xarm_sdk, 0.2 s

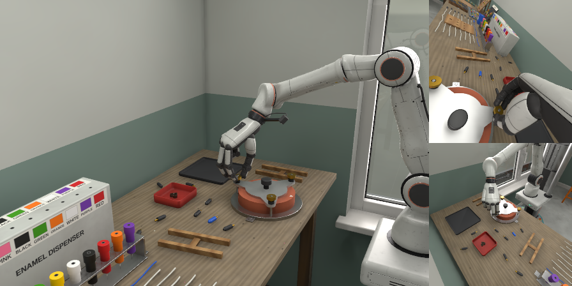R 631 66 85, -2 1 -100, 61 79 -1, 18, tips 20 48 176, 34 86 177, 9 89 177, -14 59 80, -31 59 73. Base. Camera 42 1217 648, 48 -81 -33, -86 -51 -1
arm.set_servo_cartesian([631.3, 65.7, 85.4, -179.6, -1.3, 142.2])
arm.set_gripper_position(110)
arm.move_thumb(19.8, 48.3, 175.7)
arm.move_index(34.3, 85.7, 177.3)
arm.move_middle(8.8, 88.8, 177.1)
arm.move_ring(-14.4, 58.8, 80.2)
arm.move_little(-30.9, 59.0, 72.8)
base.move(0.0, 0.0, 0.0)

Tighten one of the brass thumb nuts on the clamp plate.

arm.set_servo_cartesian([631.3, 65.3, 86.7, -179.7, -0.4, 126.6])
arm.set_gripper_position(19)
arm.move_thumb(24.9, 78.1, 164.8)
arm.move_index(31.2, 72.8, 172.7)
arm.move_middle(8.2, 74.9, 171.5)
arm.move_ring(-14.3, 60.9, 79.0)
arm.move_little(-30.3, 58.9, 72.7)
base.move(0.2, 0.1, 0.0)
